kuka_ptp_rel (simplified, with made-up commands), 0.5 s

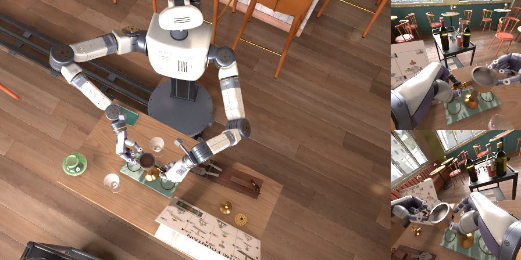R joints -65 135 59 115 23 -27 160, 609 -49 968, 24 85 -47, 96 -27 0, 15, tips 15 26 125, 15 68 125, 6 44 74, -10 40 66, -21 39 60. L joints 64 25 -33 87 67 -81 38, 642 71 969, -14 -56 -82, -97 25 -1, 4, tips 15 -34 124, 16 -61 125, 7 -45 62, -10 -42 56, -22 -42 51. Torso joints 545. Base. Camera 987 220 2407, -36 -4 -93, -21 98 5

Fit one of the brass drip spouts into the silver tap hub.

R: PTP_REL {A1 -0.16, A2 0.28, A3 0.16, A4 -0.15, A5 -0.03, A6 -0.14, A7 0.11}
R: GRIP(15.1)
R: SET_thumb({thumb_x 0.9, thumb_y 0.0, thumb_z 0.0})
L: PTP_REL {A1 0.08, A2 -0.48, A3 -0.31, A4 0.28, A5 -0.46, A6 0.03, A7 0.67}
L: GRIP(0.0)
